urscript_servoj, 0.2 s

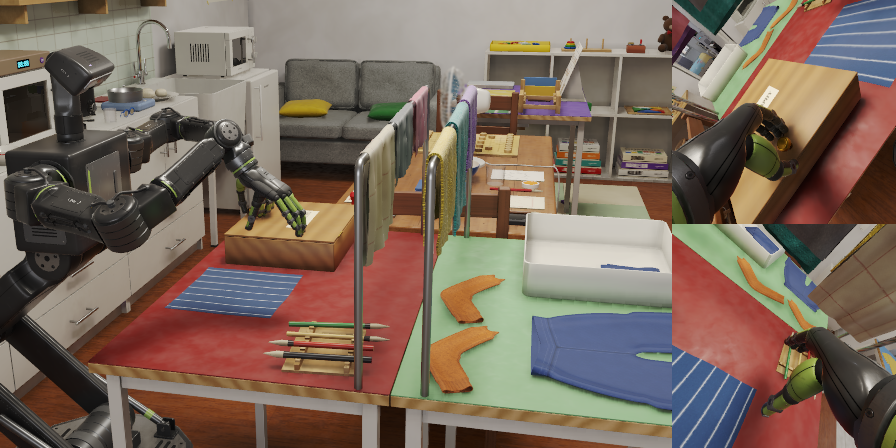R joints 88 29 -64 96 -123 97 -123, 555 -107 977, 0 0 -100, 100 0 0, 96, tips 15 -12 123, 21 106 124, 4 106 125, -13 107 122, -28 104 102. L joints 79 97 -74 134 84 -57 15, 358 322 877, 1 2 -100, -91 42 0, 45, tips 15 -17 125, 21 -77 125, 4 -77 125, -12 -78 122, -28 -79 109. Torso joints 290. Base. Camera 1073 -1753 1527, -22 93 -30, 97 22 -1
servoj([1.5365, 0.5059, -1.1114, 1.6708, -2.1459, 1.6986, -2.1533]) # right
rq_move(0) # right
set_thumb([0.015, -0.012, 0.123]) # right
set_index([0.021, 0.106, 0.124]) # right
set_middle([0.004, 0.106, 0.125]) # right
set_ring([-0.013, 0.107, 0.122]) # right
set_little([-0.028, 0.104, 0.102]) # right
servoj([1.3869, 1.6933, -1.2967, 2.3389, 1.4747, -0.9960, 0.2591]) # left
rq_move(136) # left
set_thumb([0.015, -0.017, 0.125]) # left
set_index([0.021, -0.077, 0.125]) # left
set_middle([0.004, -0.077, 0.125]) # left
set_ring([-0.012, -0.078, 0.122]) # left
set_little([-0.028, -0.079, 0.109]) # left
set_torso([0.290])
set_base([0.000, 0.000, 0.0000])

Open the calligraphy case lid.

servoj([1.3859, 1.6927, -1.2974, 2.3342, 1.4761, -0.9946, 0.2549]) # left
rq_move(198) # left
set_thumb([0.015, -0.030, 0.125]) # left
set_index([0.021, -0.064, 0.126]) # left
set_middle([0.004, -0.065, 0.126]) # left
set_ring([-0.012, -0.065, 0.122]) # left
set_little([-0.028, -0.066, 0.109]) # left
set_base([0.000, 0.000, -0.0002])
